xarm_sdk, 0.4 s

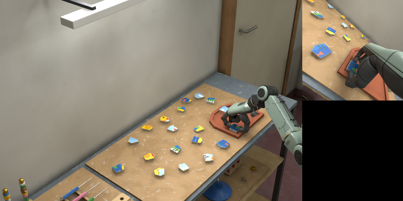R 453 -122 25, -1 0 -100, 100 10 0, 23, tips 22 27 129, 23 84 130, 8 54 76, -14 52 67. Base. Camera -359 1302 1227, 58 -61 -54, -74 -68 -2
arm.set_servo_cartesian([453.0, -122.0, 25.5, -179.7, -0.1, 95.5])
arm.set_gripper_position(168)
arm.move_thumb(22.5, 27.4, 128.9)
arm.move_index(22.7, 84.5, 130.4)
arm.move_middle(8.0, 53.9, 75.8)
arm.move_ring(-14.2, 52.1, 67.2)
base.move(0.0, 0.0, 0.0)

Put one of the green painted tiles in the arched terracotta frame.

arm.set_servo_cartesian([450.2, -118.9, 24.1, -179.8, -0.1, 95.6])
arm.set_gripper_position(54)
arm.move_thumb(22.5, 30.4, 128.4)
arm.move_index(22.7, 82.0, 129.9)
arm.move_middle(8.0, 54.0, 75.7)
arm.move_ring(-14.3, 52.2, 67.2)
